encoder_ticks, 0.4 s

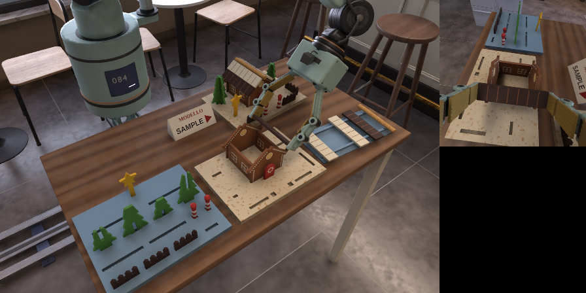R joints -28 51 90 -38 66 -38, 798 186 104, 0 -64 -77, -100 0 0, 143. Torso joints 152. Base. Camera 1289 -323 723, -59 40 -70, 57 82 -1
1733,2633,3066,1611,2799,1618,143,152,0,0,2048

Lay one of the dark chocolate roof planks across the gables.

1736,2641,3067,1606,2796,1621,138,152,0,0,2048
